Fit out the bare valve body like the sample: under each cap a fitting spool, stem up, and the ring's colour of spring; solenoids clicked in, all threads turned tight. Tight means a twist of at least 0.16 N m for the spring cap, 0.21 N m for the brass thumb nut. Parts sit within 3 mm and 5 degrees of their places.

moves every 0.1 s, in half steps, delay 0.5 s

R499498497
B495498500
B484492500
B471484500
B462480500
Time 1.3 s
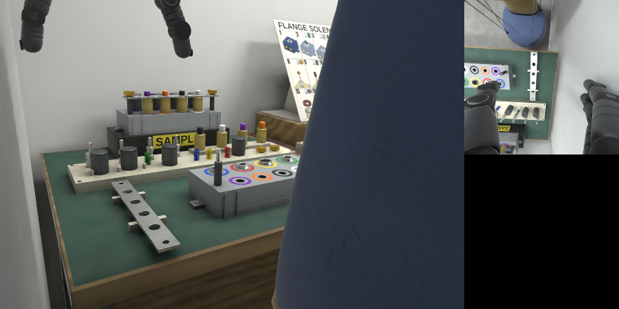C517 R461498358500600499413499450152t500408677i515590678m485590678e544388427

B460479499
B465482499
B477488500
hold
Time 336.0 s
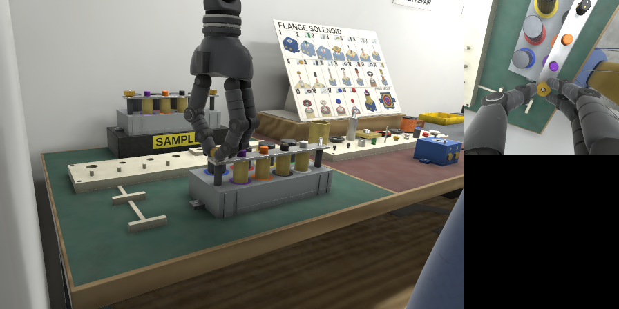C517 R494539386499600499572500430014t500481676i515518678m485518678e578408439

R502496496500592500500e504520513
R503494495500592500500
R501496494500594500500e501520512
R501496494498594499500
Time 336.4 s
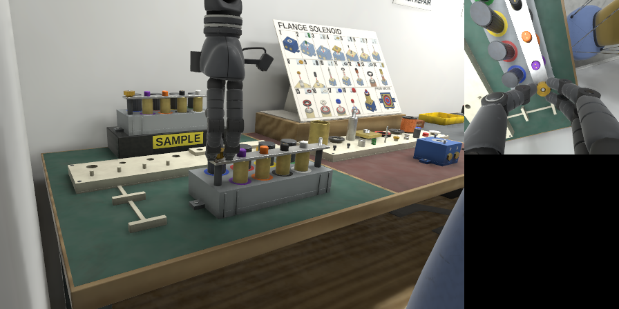C517 R495539386500600499508499400015t500481677i515518678m485518678e579412442

R501494494498592499500e500520509
R498496495500592500500
R498496495500592500500
R498494495500592500500e498518508
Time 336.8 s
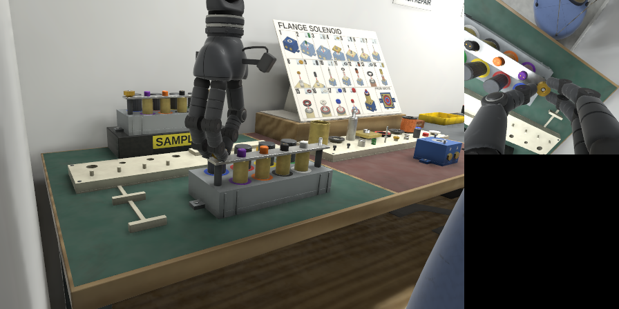C517 R495539386499600499441499419014t500481676i515518678m485518678e579417444

R497496494500592500500
R497496494500576500500
R497494496500538500500
Re503498499
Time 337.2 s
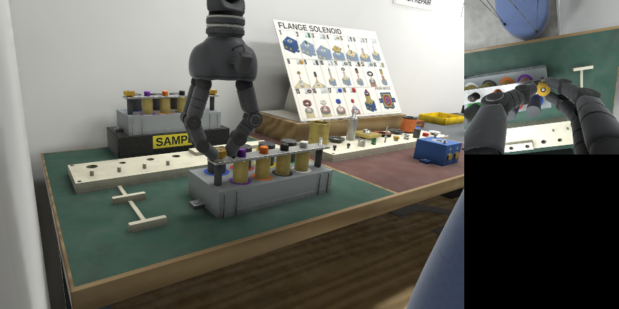C517 R496539385499600499402499478014t500481676i515518678m485518678e579421447

R497496496500500500500
hold
R497494496t500507498i500496499m500496499
R497492496t500501500i500499500m500499500e505482494
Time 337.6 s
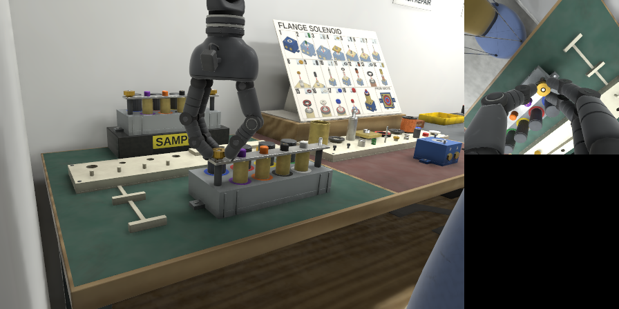C517 R496539385500600499407500537014t500481676i515518678m485518678e578425448

R497490496500488500500t500499500i500501500m500501500e506458483
R499490497500468500500t500498500i500503500m500503500e509456482
R501490498500444500500t500497499i500504499m500504499e510472489
R500494500500424500500e507484495
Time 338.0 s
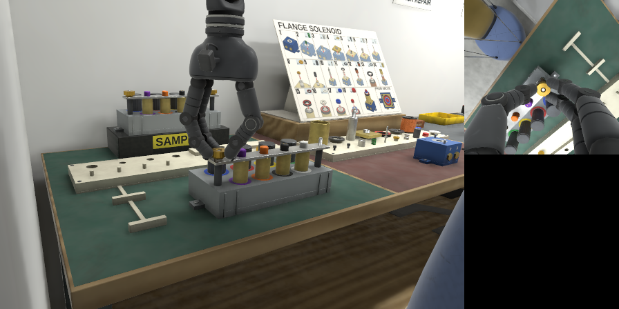C517 R496539385500600499408500538014t500481676i515518678m485518678e578425448

R499498502500412500500i500502500m500502500
R500500500500408500500t500498500e505486494
R500498500500408500500i500501500
R499496497500408500500i500501500e505482491
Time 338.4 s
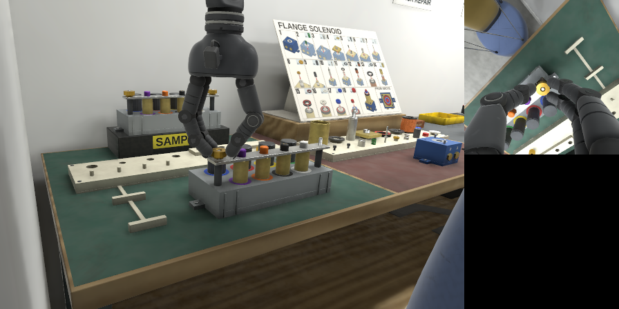C517 R495538385500600499402500522020t500478677i515520678m485521678e578418445

R499498497500408500500
R498498499502408501500
R496498498502412501500e499502502
R496498498500416500500
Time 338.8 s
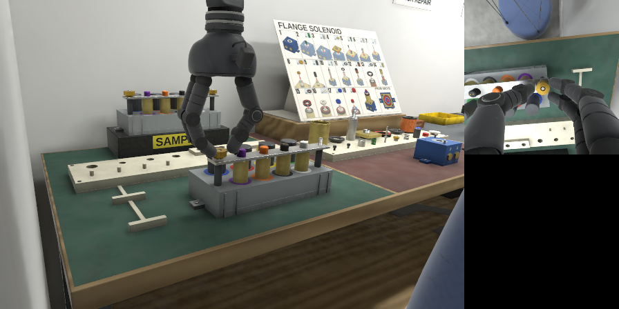C517 R495538385500600499410500456025t500476676i515523678m485523678e579414443

R496500498500412500500e502492496
R497498496500410500500
R497498496500408500500e499480488
R497498496502406501500
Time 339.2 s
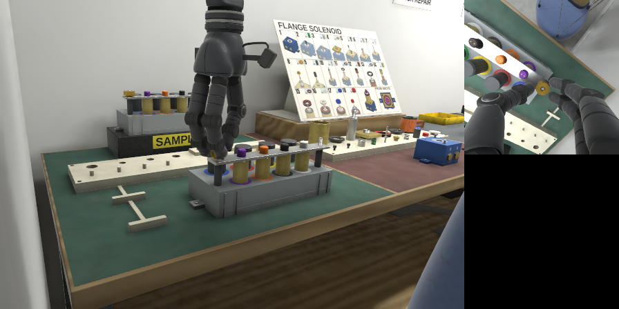C517 R495538386500600499460499408026t500475676i515523678m485523678e579410441

R497498496502404501500
R498498495500402500500e502482488
R497498496500404500500
R500498496500404500500e501478485
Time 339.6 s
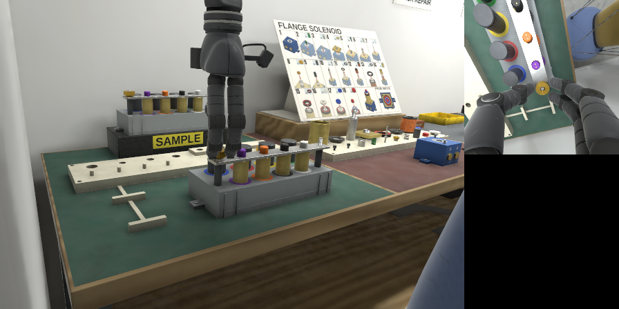C517 R495538386500600499527499404026t500475676i515523678m485523678e579408439

R500498496500404500500
R498496495500404500500e501480485
R498498495500402500500
R500498496499404502500e502478483
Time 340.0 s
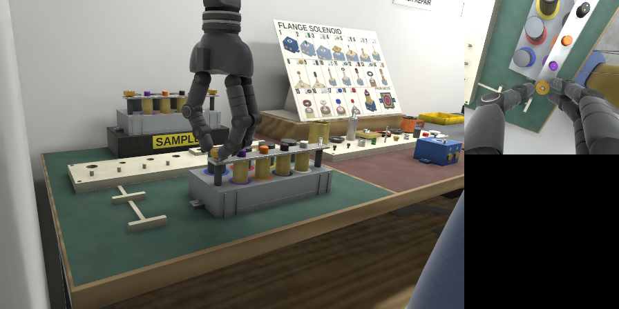C517 R494538385500600499585500447026t500475676i515523678m485523678e578403436

R500498496500406500500
R502498496500404500500
R500498496500402500500e501482485
R502498496500404500500
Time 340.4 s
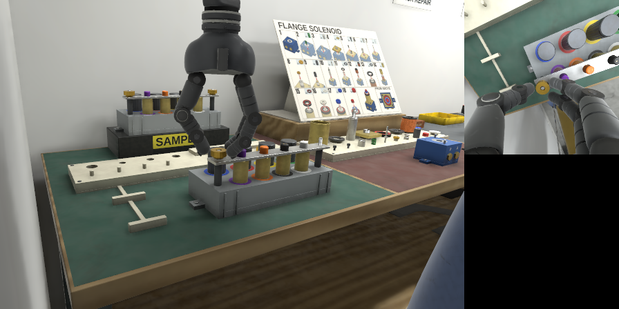C517 R494538385500600499598500519026t500475676i515523678m485523678e578398432

R502498496500404500500e499478479
R502498496499404502500
R502500496500404500500e498480481
R503500499500406500500
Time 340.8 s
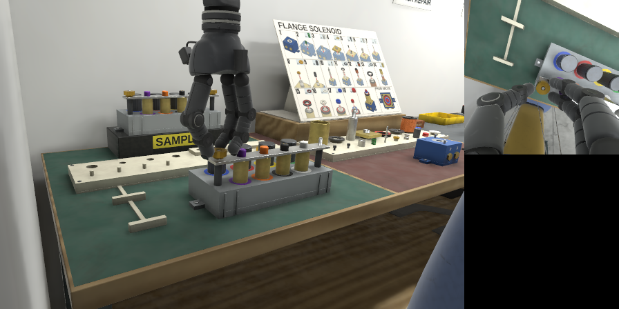C517 R494538384500600499560501580026t500475676i515523678m485523678e577393427

R501502498500420500500
R501504498500438500500e495490488
R499500497500466500500
R499498497500490500500
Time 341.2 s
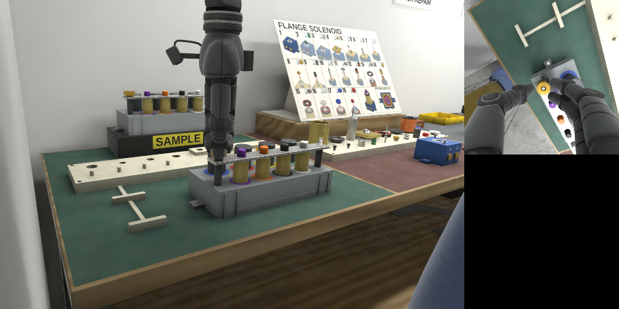C517 R495538384500600499490501599026t500475676i515523678m485523678e577388422

hold
hold
Rt500505500i500496500m500495500
R499498497500502500500
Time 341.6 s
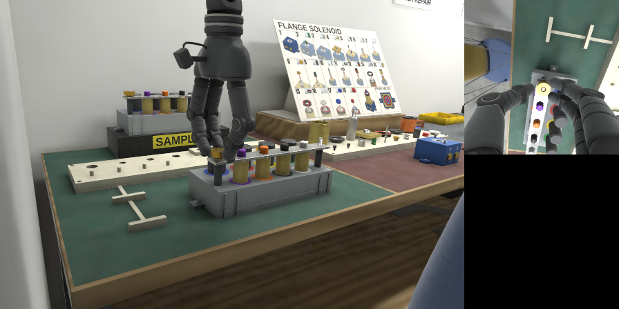C517 R495539385500600499439501580026t500475676i515523678m485523678e576384418

R499498497500504500500t500505500m500495500
R499498497500506500500t500501500i500501500m500499500
R499498497502508501500t500504498i500498499m500496498
R499498497502512501500t500508496i500494498m500493497
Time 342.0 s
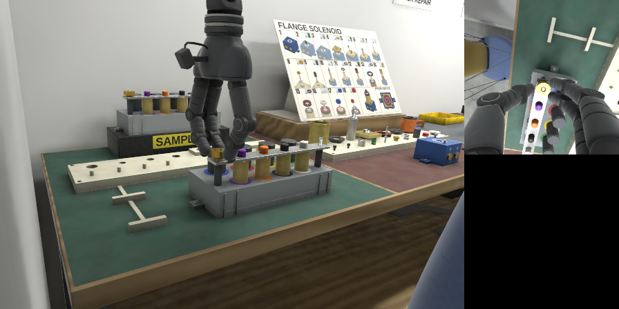C517 R495539384500600499438501578026t500475676i515523678m485523678e576384418

R497498496500520500500t500512495i500492497m500491496
R497498496500532500500m500492497
R497498496500558500500
R497498496500582500500m500493498e501520521
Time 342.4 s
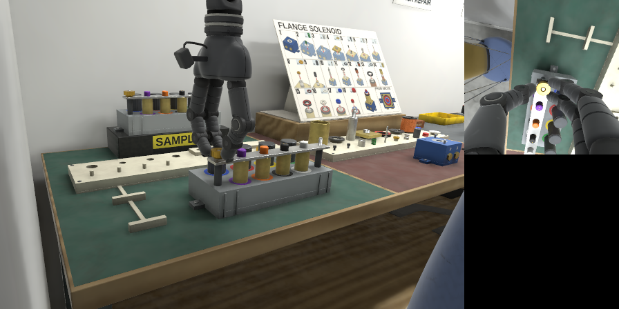C517 R495539385500600499441501581020t500478677i515521678m485521679e576384418

R496496498500594500500
R496496498500596500500
R496498498500596500500e502524523
R496498498500596500500
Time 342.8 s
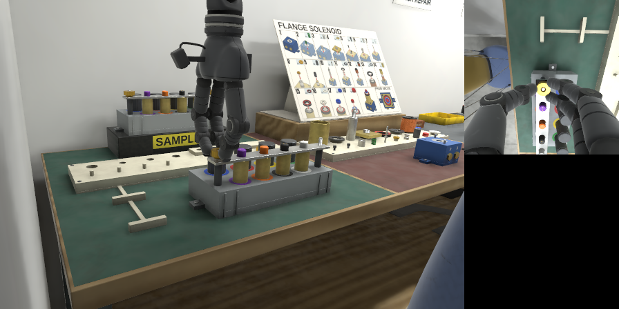C517 R495539384500600499459500591015t500481676i515519677m485518677e576385420

R498496499501596498500
R498496499501596498500e502524521
R498496499500598500500
R500496500500598500500e505524521
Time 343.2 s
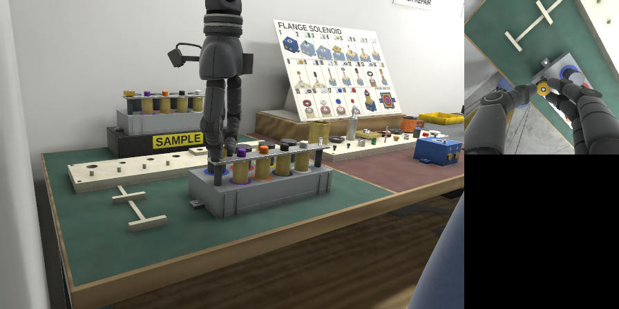C517 R494539384499600499529501596015t500481676i515519677m485518677e577390425

R500496500500596500500
R500496500501596498500
R501496498501596498500e502522519
R503496499500596500500
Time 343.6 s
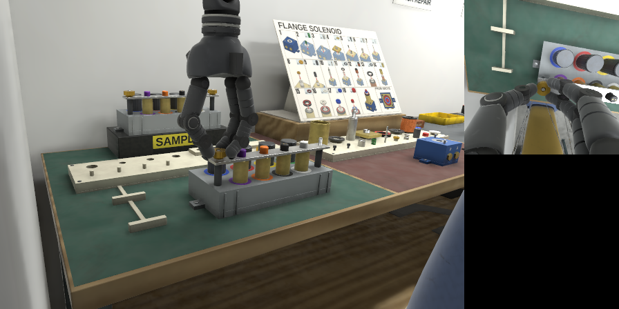C517 R494539385500600499586501550015t500481676i515519677m485518677e577395429

R503496499500596500500e504522518
R503496499501596498500
R504496497501596498500e502520514
R504496497500594500500
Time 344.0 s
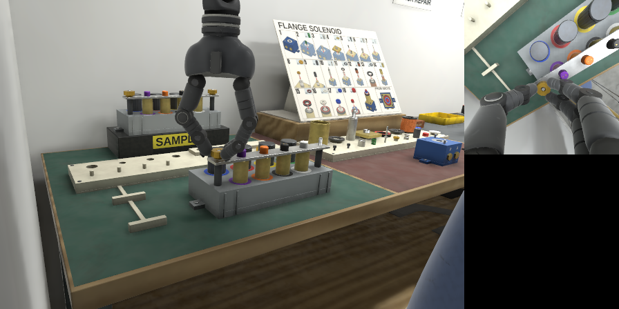C517 R494539385500600499598500478015t500481676i515519677m485518677e578401434

R504496497500592500500
R504496497500592500500e502520514
R503496495499592497500
R503496495499592497500e501520512
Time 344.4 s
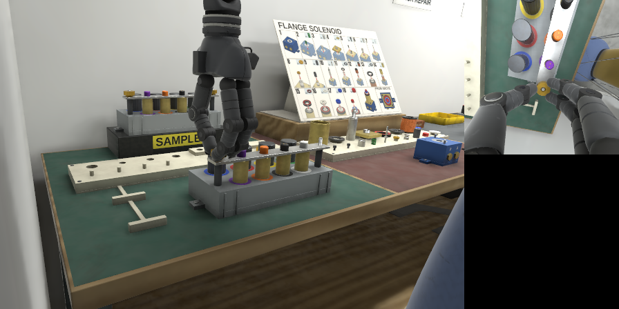C517 R494539386500600499557500418015t500481676i515519677m485518677e578405437

R503496495500592500500
R501496494500594500500e503520513
R501496494500592500500
R501496494500592500500
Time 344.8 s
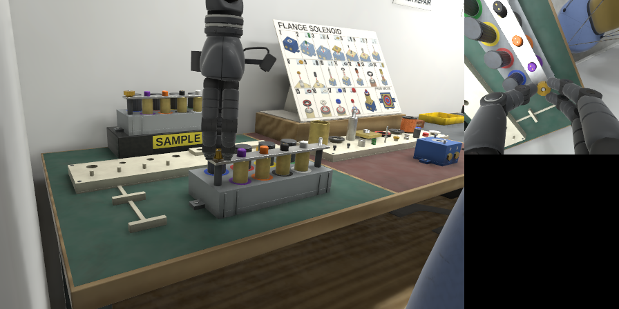C517 R495539386499600499489499401015t500481676i515519677m485518677e579410441

R498496495500592500500e499522511
R498496495500592500500
R498496495500592500500e499520511
R497496494498594499500
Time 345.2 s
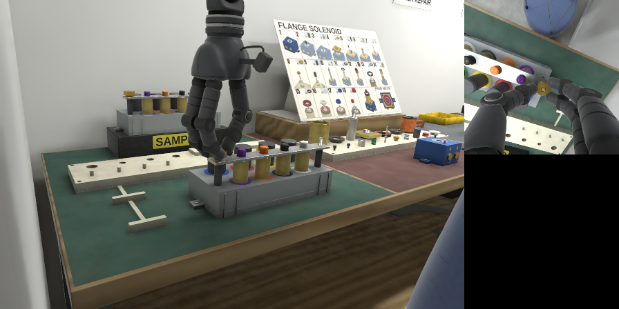C517 R495539386500600499427499432015t500481676i515519677m485518677e579414443

R497496494500572500500e499514506
R497496496500534500500
R497496496
hold
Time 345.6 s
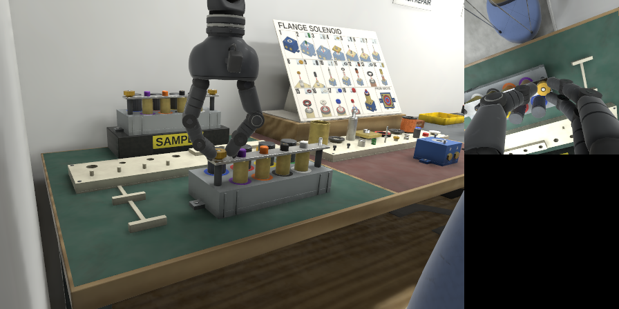C517 R496539385500600500400500496015t500481676i515519677m485518677e579419445

hold
R497494496t500505498i500497499m500497499
R497492496500494500500t500501500i500499500m500500501
R497490496500476500500t500499500i500502500m500502500
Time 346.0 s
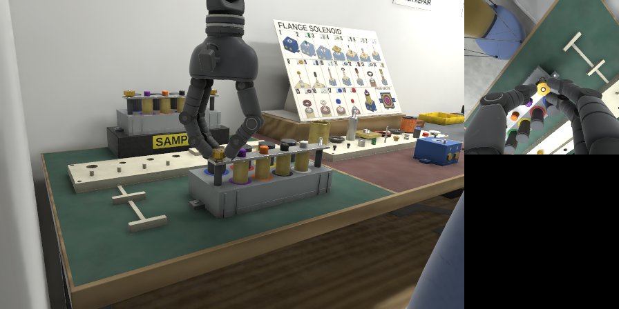C517 R496539385500600499407500537015t500481676i515519677m485518677e578421446

R499490497500454500500t500498500i500503500m500503500
R501494498502432501500m500502499e505482494
R500498500502416501500i500501500
R500498500500408500500e505484494
R500498500500408500500t500498500i500501500m500502500
R498498499500408500500i500501501e504484493
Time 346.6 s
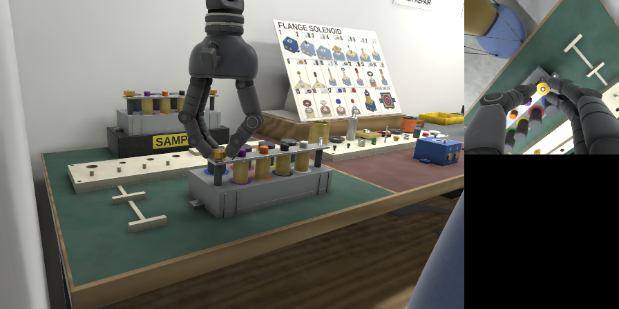C517 R495539385500600499405500530017t500479676i515519677m485519678e578421446

R498498499500406500500i500502501m500502501
R498498499500408500500t500499501
R498498499500410500500e501482489
R496498498502408501500t500499500
